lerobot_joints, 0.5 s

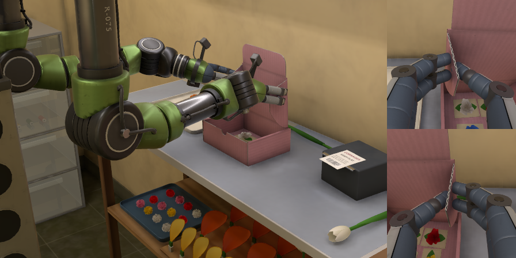R joints -10 -10 100 65 -42 32, 588 -73 162, 93 11 -36, 12 -99 1, 0, tips 0 -8 144, 12 8 146, -12 7 144. L joints -5 -10 100 68 -47 29, 590 96 162, 93 -13 -36, -14 -99 -1, 0, tips 0 8 144, 12 -8 146, -12 -7 144. Torso joints 715. Base. Camera -326 -1044 651, 52 76 -40, 81 -58 -4
{"right_j1.pos": -9.9, "right_j2.pos": -10.3, "right_j3.pos": 100.2, "right_j4.pos": 65.1, "right_j5.pos": -41.6, "right_j6.pos": 32.3, "right_grip.pos": 0, "right_thumb_x.pos": 0.0, "right_thumb_y.pos": -7.6, "right_thumb_z.pos": 143.9, "right_index_x.pos": 11.5, "right_index_y.pos": 7.8, "right_index_z.pos": 146.1, "right_middle_x.pos": -11.5, "right_middle_y.pos": 7.2, "right_middle_z.pos": 143.7, "left_j1.pos": -5.0, "left_j2.pos": -10.2, "left_j3.pos": 100.1, "left_j4.pos": 67.6, "left_j5.pos": -46.9, "left_j6.pos": 28.9, "left_grip.pos": 0, "left_thumb_x.pos": 0.0, "left_thumb_y.pos": 8.5, "left_thumb_z.pos": 144.0, "left_index_x.pos": 11.5, "left_index_y.pos": -7.6, "left_index_z.pos": 146.1, "left_middle_x.pos": -11.5, "left_middle_y.pos": -6.5, "left_middle_z.pos": 143.5, "t1.pos": 715.1, "forward.pos": 0.0, "left.pos": 0.0, "turn_left.pos": 0.0}

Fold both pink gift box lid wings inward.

{"right_j1.pos": -12.5, "right_j2.pos": -15.7, "right_j3.pos": 97.6, "right_j4.pos": 74.9, "right_j5.pos": -34.7, "right_j6.pos": 14.1, "right_grip.pos": 0, "right_thumb_x.pos": 0.0, "right_thumb_y.pos": 3.0, "right_thumb_z.pos": 137.9, "right_index_x.pos": 11.5, "right_index_y.pos": -6.5, "right_index_z.pos": 140.0, "right_middle_x.pos": -11.5, "right_middle_y.pos": 6.4, "right_middle_z.pos": 143.7, "left_j1.pos": -7.0, "left_j2.pos": -16.0, "left_j3.pos": 97.7, "left_j4.pos": 76.0, "left_j5.pos": -40.8, "left_j6.pos": 11.8, "left_grip.pos": 0, "left_thumb_x.pos": 0.0, "left_thumb_y.pos": -1.7, "left_thumb_z.pos": 139.2, "left_index_x.pos": 11.5, "left_index_y.pos": 6.6, "left_index_z.pos": 140.0, "left_middle_x.pos": -11.5, "left_middle_y.pos": -2.8, "left_middle_z.pos": 142.0, "t1.pos": 714.8, "forward.pos": 0.0, "left.pos": 0.0, "turn_left.pos": 0.0}
